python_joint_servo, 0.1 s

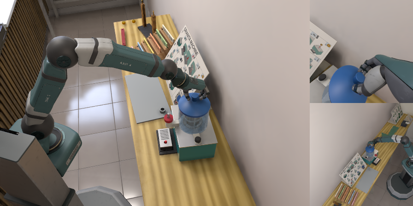R joints 58 26 95 20 9, 410 -520 1110, 10 2 -99, 42 -91 3, 36, tips 15 22 124, 24 73 125, 7 72 125. Torso joints 692. Base. Camera -386 -654 1954, 63 25 -74, 31 -95 -6
arm.servo_j([1.011, 0.451, 1.665, 0.346, 0.155])
arm.gripper.move(0.036)
arm.move_thumb(0.015, 0.022, 0.124)
arm.move_index(0.024, 0.073, 0.125)
arm.move_middle(0.007, 0.072, 0.125)
torso.move(0.692)
base.move(0.000, 0.000, 0.000)

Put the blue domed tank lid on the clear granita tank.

arm.gripper.move(0.041)
arm.move_thumb(0.015, 0.018, 0.124)
arm.move_index(0.023, 0.074, 0.125)
arm.move_middle(0.007, 0.075, 0.125)
